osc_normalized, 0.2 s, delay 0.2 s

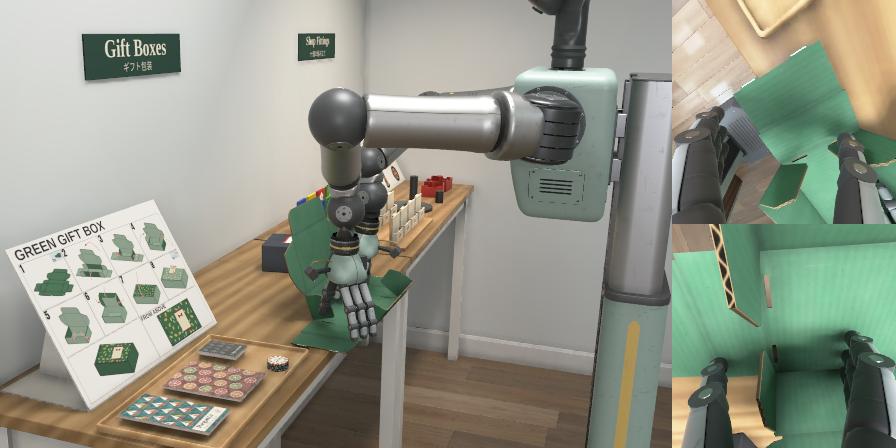R 499 -99 799, 13 2 -99, 2 100 2, 126, tips 0 -76 145, 23 75 147, 0 74 147, -23 74 147. L 445 164 825, 1 1 -100, 80 -60 0, 126, tips 0 73 147, 23 -74 147, 0 -74 147, -23 -74 147. Base. Camera -15 1545 1408, 32 -91 -25, -94 -33 2

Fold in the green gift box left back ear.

[0.000, 0.000, 0.000, 0.000, 0.000, 0.000, -0.86, 0.000, 0.006, -0.001, 0.000, -0.008, 0.000, 0.000, 0.000, 0.000, 0.000, 0.000, 0.000, 0.081, -0.123, -0.018, 0.003, 0.000, -0.058, -1.00, 0.000, 0.011, -0.003, 0.000, 0.000, 0.000, 0.000, 0.000, 0.000, 0.000, 0.000, 0.000, 0.000, 0.000, 0.000]
